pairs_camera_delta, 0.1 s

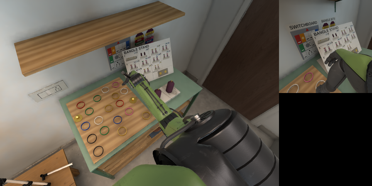R -88 -90 872, -57 28 77, 43 -70 57, 74, tips 15 2 124, 21 91 126, 4 91 125, -13 92 122. Base. Head -37 53. Camera 827, 0 -60 -80

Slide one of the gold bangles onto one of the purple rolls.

position x=-46 y=+9 z=-9 rotation rx=+4.0 ry=-6.7 rz=-0.6 grip=+1 thumb thumb_x=+0 thumb_y=+0 thumb_z=+0 middle middle_x=+0 middle_y=+0 middle_z=+0 ring ring_x=+0 ring_y=+0 ring_z=+0 | base forward=+0 left=+0 turn_left=+0.0
